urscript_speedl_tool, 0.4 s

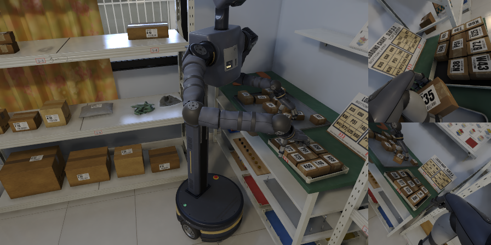R 419 644 815, 11 99 8, 82 -14 55, 96, tips 15 -12 123, 21 106 124, 4 106 125, -13 107 122, -28 104 102. L 626 819 1359, 0 100 0, -80 0 60, 68, tips 15 -3 124, 21 -86 125, 4 -87 125, -12 -87 122, -27 -86 109. Base. Camera 940, -2 52 85, 100 4 0

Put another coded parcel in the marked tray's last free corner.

speedl(in_tool([0.000, 0.000, 0.000, 0.00, 0.00, 0.00]), a=5) # right
rq_move(0) # right
set_thumb([0.000, 0.000, 0.000]) # right
set_index([0.000, 0.000, 0.000]) # right
set_middle([0.000, 0.000, 0.000]) # right
set_ring([0.000, 0.000, 0.000]) # right
set_little([0.000, 0.000, 0.000]) # right
speedl(in_tool([0.039, -0.114, -0.001, 0.00, 0.00, -0.71]), a=5) # left
rq_move(114) # left
set_thumb([0.000, 0.000, 0.000]) # left
set_index([0.000, 0.000, 0.000]) # left
set_middle([0.000, 0.000, 0.000]) # left
set_ring([0.000, 0.000, 0.000]) # left
set_little([0.000, 0.000, 0.000]) # left
set_base([0.000, 0.000, 0.000])
